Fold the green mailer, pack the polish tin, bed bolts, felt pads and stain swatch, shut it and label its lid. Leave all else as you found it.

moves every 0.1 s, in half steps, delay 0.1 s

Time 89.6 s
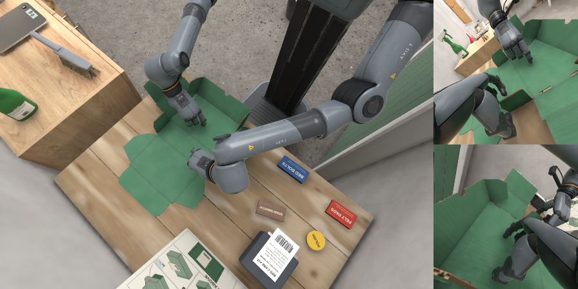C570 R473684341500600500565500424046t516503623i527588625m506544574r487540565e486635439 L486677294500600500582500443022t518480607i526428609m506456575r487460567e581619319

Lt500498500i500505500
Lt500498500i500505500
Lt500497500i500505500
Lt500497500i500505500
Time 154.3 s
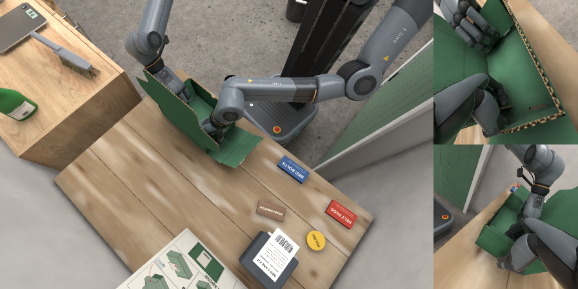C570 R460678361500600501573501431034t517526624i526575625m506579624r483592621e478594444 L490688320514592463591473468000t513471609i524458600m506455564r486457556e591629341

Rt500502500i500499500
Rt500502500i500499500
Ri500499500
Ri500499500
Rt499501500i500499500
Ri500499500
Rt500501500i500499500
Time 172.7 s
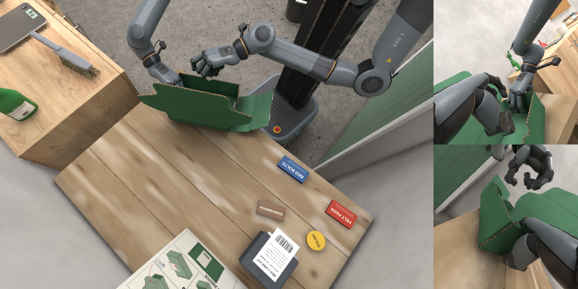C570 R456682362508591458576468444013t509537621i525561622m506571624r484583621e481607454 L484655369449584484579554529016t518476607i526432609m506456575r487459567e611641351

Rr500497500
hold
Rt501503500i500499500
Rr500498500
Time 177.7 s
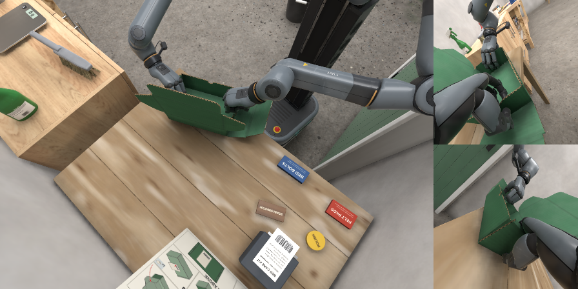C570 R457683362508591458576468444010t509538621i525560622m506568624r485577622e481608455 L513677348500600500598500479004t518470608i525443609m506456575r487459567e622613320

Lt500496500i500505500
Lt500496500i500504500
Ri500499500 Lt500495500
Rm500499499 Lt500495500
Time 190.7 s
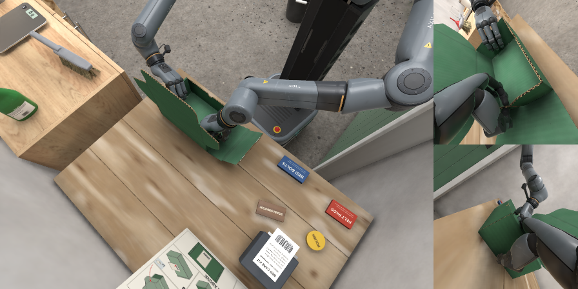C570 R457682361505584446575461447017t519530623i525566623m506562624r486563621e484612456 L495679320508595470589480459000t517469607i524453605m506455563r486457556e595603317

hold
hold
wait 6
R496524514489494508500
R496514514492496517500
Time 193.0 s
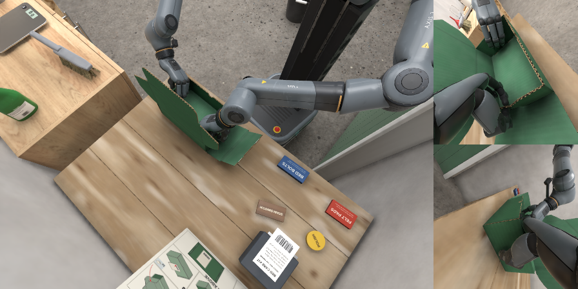C570 R456680362472582451580492441005t519540622i525561623m506561624r486561621e479604472 L494680320508595470589479460000t517469607i524453605m506455563r486457556e596603317

R498514498
R498518498
R498522498
R498528498
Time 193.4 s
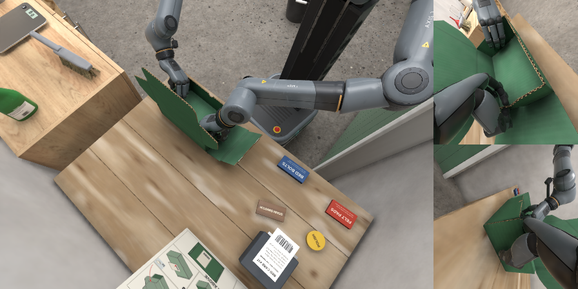C570 R456681362472582450580491441005t518540622i525561623m506561624r486561621e480605472 L494679320508595470589479460000t517469607i524453606m506455563r486457556e595603317

R498532498
R498534500t500511496i500497499m500497499r500499500
R498536500
R498536498
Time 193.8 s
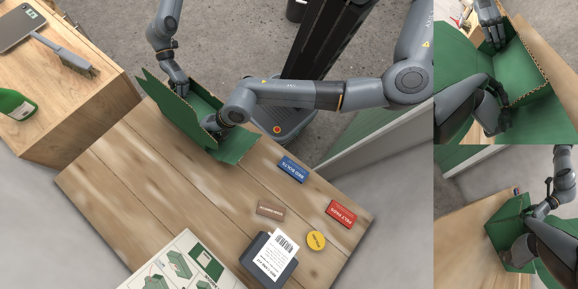C570 R456682362472582451580491440005t517540622i525561623m506561624r486561621e480606471 L494679320508595470589480460000t517469607i524453606m506455563r486457556e595603317

R498538498
hold
hold
R498538498 L501514492
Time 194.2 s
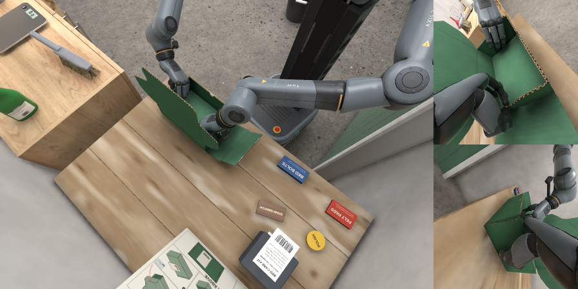C570 R456682362472583451579491440005t517540622i525561623m506561624r486561621e480606471 L494679320508595470589480460000t517469607i524453606m506455563r486457556e595603317

L501514494
hold
hold
hold
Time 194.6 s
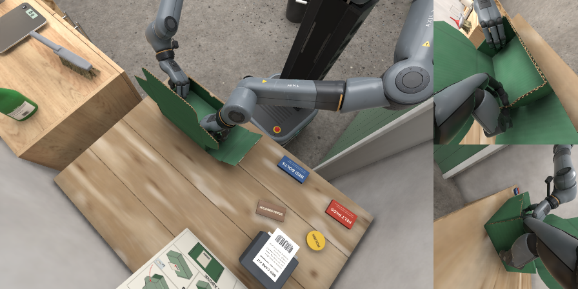C570 R456682362472583451579491440005t517540622i525561623m506561624r486561621e480606471 L494679320508595470589480460000t517469607i524453606m506455563r486457556e595603317

hold
R498538498 L499510496t502491496i499506497
L498506498t499500500i500501500
L496504497t500501500i500499500
Lt500502500i500499500
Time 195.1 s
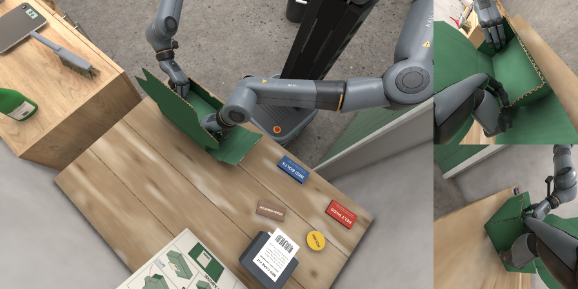C570 R456682362472583451580491440005t517540622i525561623m506561624r486561621e480606471 L494679321509595470589479460000t516469608i524453607m506455563r486457556e595603317

Lt501503499i500498500
Lt501503499i500497500
Lt500508501i501487501m500501504r500501504
L494498497t501510501i502482502m500502507r500503506
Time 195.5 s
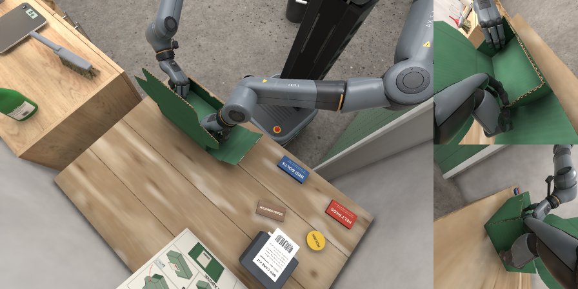C570 R456682362472583451580491440005t517540622i525561623m506561624r486561621e480606471 L495679321509595470589479460003t517472607i524451607m506455563r486457556e595603317

L494460497t500506501m500501508r500502507
L499420496502500500500t501501499i501491501m500500507r500501506
L507402491508504503500t500496499m500500505r500500504
L521404483515508506500t500496499m500500503r500500503
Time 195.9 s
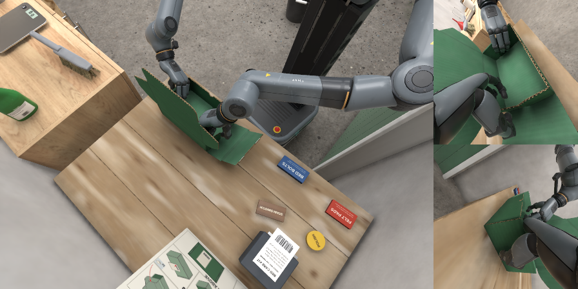C570 R456682362472583451580491440005t517540622i525561623m506561624r486561621e480606471 L495670321508595470589479460019t517480608i526433609m506456571r487459563e597599315

L544418464525516510500t500497500
L562432450534522515500
L571442441540524518500m500500501
L571446441542524518500
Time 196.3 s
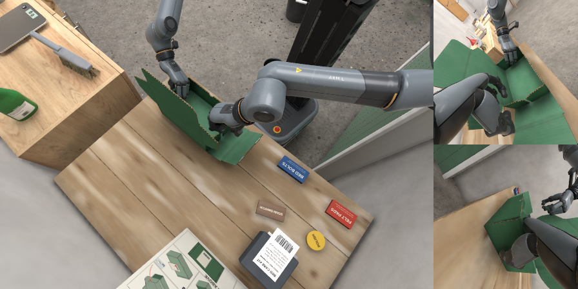C570 R456682362472583451580491440005t517540622i525561623m506561624r486561621e480606471 L504651316498599485585494448016t517476607i526432609m506456574r487459566e612590310

L555456453536520515500
L537470465527514512500
L515488478515508506500
L499500490
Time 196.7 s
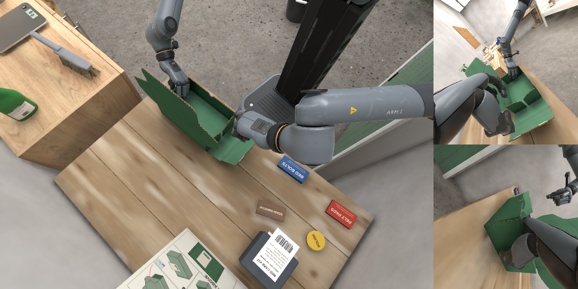C570 R456682362472583451580491440005t517540622i525561623m506561624r486561621e480606471 L517640308485598511576519438015t517476607i526432609m506457575r487459566e624588310

hold
hold
hold
hold
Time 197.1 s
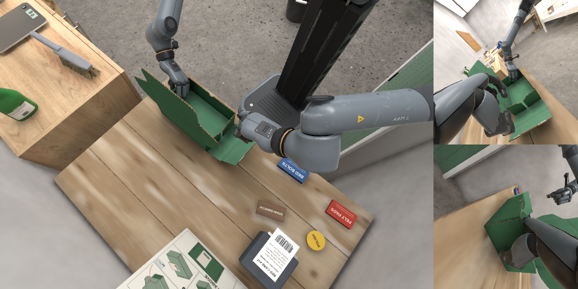C570 R456682362472583451580491440005t517540622i525561623m506561624r486561621e480606471 L518640307484598513575521438015t517476607i526432609m506457575r487459566e624588310

L493506493
L491508491e496496499
L489510490e494498499
L489510492e494500499
L491508495
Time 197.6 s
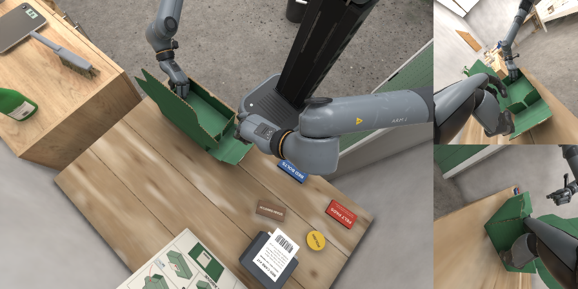C570 R456682362472583451580491440005t517540622i525561623m506561624r486561621e480606471 L518640306484598513575521438015t517476607i526432609m506457575r487459566e623588309

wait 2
Li500499501
Lt500504506i500493508m500499507r500501503
Lt499516514i501480515m500489529r501501519
Lt500526516i503469514m500461546r499479547
Lt500531508i503471506m500440540r496445551
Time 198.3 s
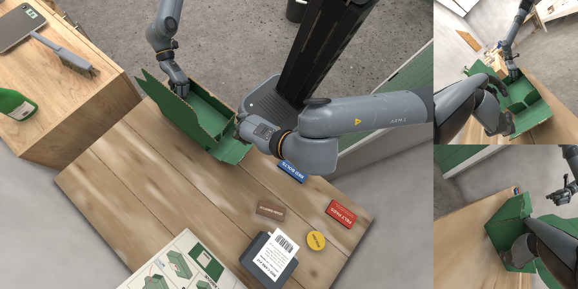C570 R456682362472583451580491440005t517540622i525561623m506561624r486561621e480606471 L517640306484598513575521438024t517480614i526424617m506456585r487461571e623588309

Lt501523501i501484500m500446521r495439535
Li501493498m500474503r496452510
Lt500506499m500489499
Lr499490498
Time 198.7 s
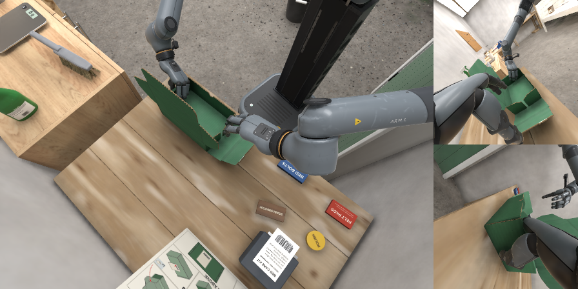C570 R456682362472583451580491440005t517540622i525561623m506561624r486561621e480606471 L517640306484598513575521438096t517511622i529396624m506397625r483403623e623588309

hold
hold
L508516485501502504500t500497501i499509502m500505500r500503500
L522526475503502510500t500491502i499514502m500510501r501509500
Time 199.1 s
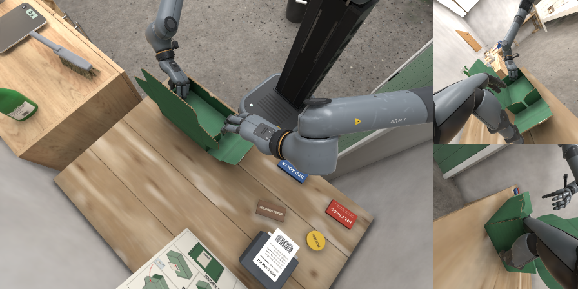C570 R456682362472583451580491440005t517540622i525561623m506561624r486561621e480606471 L517640306484598513575521438096t517513622i529394623m506393624r482393621e623588309

L527528469504502515500t500489501i498516501m500513500r501512500
L527528467504502515500t500490501i499512500m500512500r501511500
L527530469502504512500t500489500i499511500m500512500r501512500
L526530471502504512500t500487500i499512500m500512500r501512500
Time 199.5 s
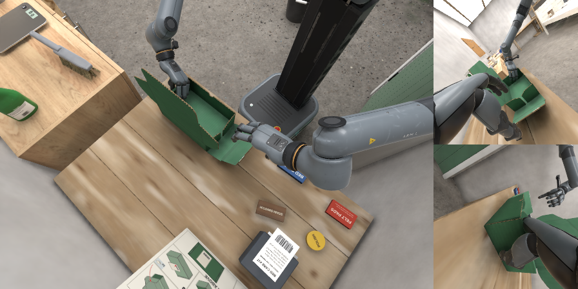C570 R456682362472583451580491440005t517540622i525561623m506561624r486561621e480606471 L524645301475595515572529437078t517503623i527411625m506406624r483405621e629591311

L524530473502502512500t500488500i500505500m500512500r501512500
L524532473504502513500t500488500i500505500m500506500r501510500
L522538475504502513500t500496500m500505500r500505500e507518507
L515544480505502511500t500497500i500503500m500503500r500503500
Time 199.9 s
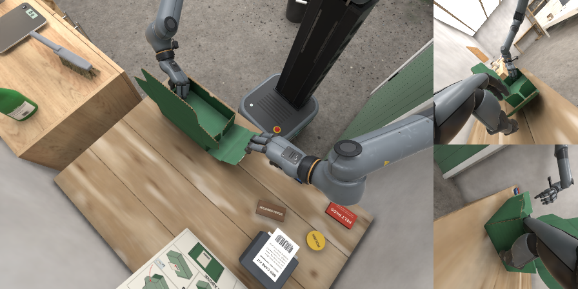C570 R456682362472583451580491440005t517540622i525561623m506561624r486561621e480606471 L531651296464591518566539436051t517487624i527420625m506419625r484420621e634596313

L506548487505502509500t500501500i500501500m500501500
L499550494505502507500t500494500i500504500m500501500
L492550497505502505500t500499500i500501500m500501500
L490550499503502505500t500496500i500502500m500502500
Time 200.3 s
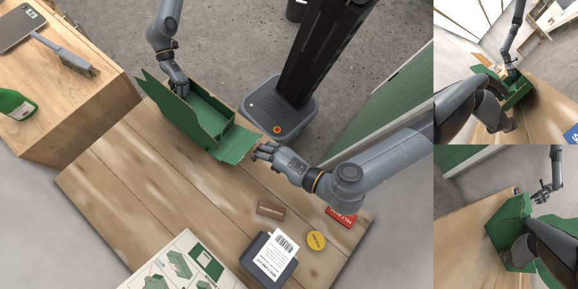C570 R456682362472583451580491440005t517540622i525561623m506561624r486561621e480606471 L533659294458588521563545436048t517486624i526423625m506421625r485422621e632601315

L490552501503500505500t499500500i500498500m500501500
L485546504506500503500
L467522520
L447498535e490498497
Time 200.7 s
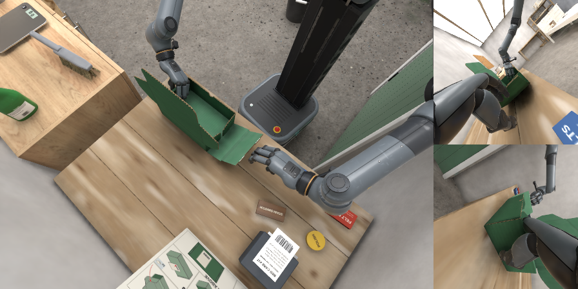C570 R456682362472583451580491440005t517540622i525561623m506561624r486561621e480606471 L532668296455586524560550437044t517484624i526423625m506423625r485422621e628607317

L444474540
L446464539
L444462540498500498500
L439468544497500495500
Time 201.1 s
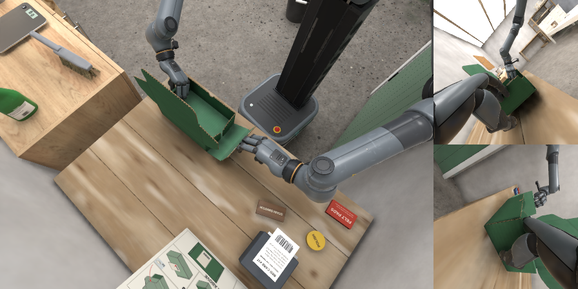C570 R456682362472583451580491440005t517540622i525561623m506561624r486561621e480606471 L521662305455586524560550437045t516484624i526422625m506423624r485422621e626605316

L437478546497500493500e479484491
L439486544495498493500e475484490
L458496526
hold
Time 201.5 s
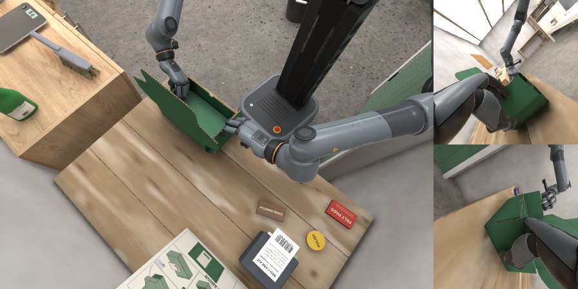C570 R456682362472583451580491440005t517540622i525561623m506561624r486561621e480606471 L510657314458588522562546436045t516484624i526422625m506422624r485422621e623603314

hold
hold
hold
L469508516m500499501
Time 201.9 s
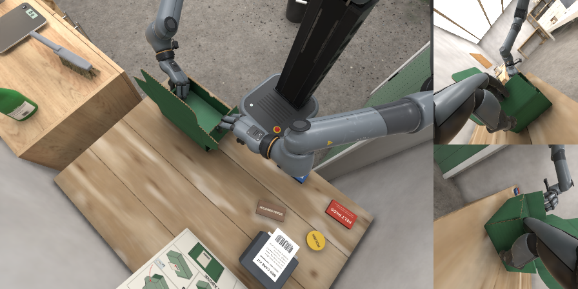C570 R456682362472583451580491440005t516540622i525561623m506561624r486561621e480606471 L509656316458588521562545436045t516484624i526422625m506423624r485422621e622603314

L449512535
L446518539500500498500
L457524530499500496500
L469530518497500495500m500501499e476502501
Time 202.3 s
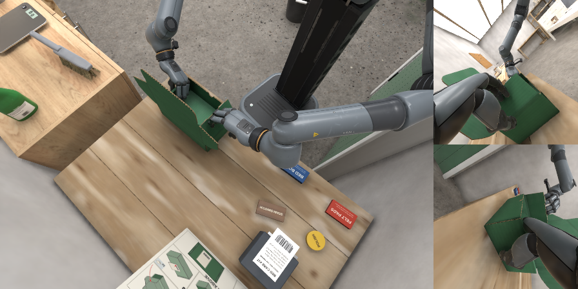C570 R456682362472583451580491440005t516540622i525561623m506561624r486561621e480606471 L502658322458588521563545436045t516484624i526423625m506422625r485422621e617605315

L476534511497500495500
L483542508
L487548506498498498500
L489544505487496490500i500499500
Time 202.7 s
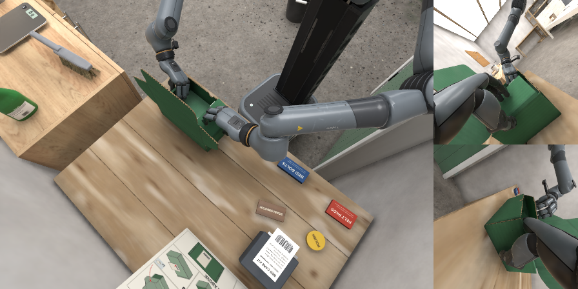C570 R456682362472583451580491440005t516540622i525561623m506561624r486561621e480606471 L497664326460590519564542435045t516484624i526423625m506423624r485422621e612606316

L488534502477496480500
L488526502471494476500
L488526502469494475500
L488526500471494480500i500501500e469458488
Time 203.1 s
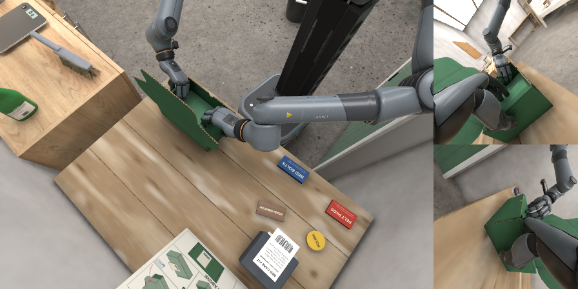C570 R456682362472583451580491440005t516540622i525561623m506561624r486561621e480606471 L497671327470595505569525433045t516484624i526421625m506423624r485422621e608603314

L490524499474494482500
L492516497483496490500i500502500
hold
hold
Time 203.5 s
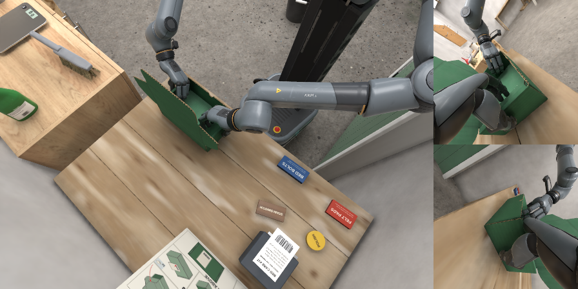C570 R456682362472583451580491440005t516540622i525561623m506561624r486561621e480606471 L496674327482597486574504433045t516484624i526422625m506423624r485422621e603596313

hold
hold
L497510495496498501500t500498500m500502500r500502500
L499514494491498507500t500495500m500505500r500505500
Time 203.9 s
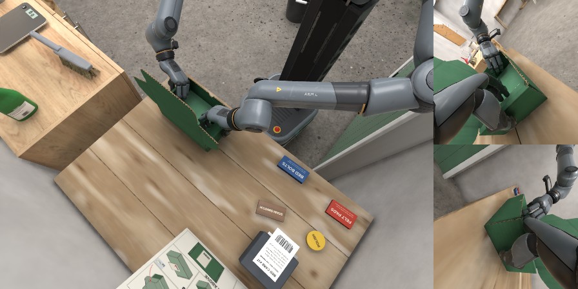C570 R456682362472583451580491440005t516540622i525561623m506561624r486561621e480606471 L496674327482597486574504433045t516484624i526423625m506423624r485422621e603596313

L501516494490500511500i500499500
L503518494490502513500t500495500m500505500r500505500
L503520492490502515500t500496500m500499500r500505500
L503520492488502514500t500496500m500499500r500506500
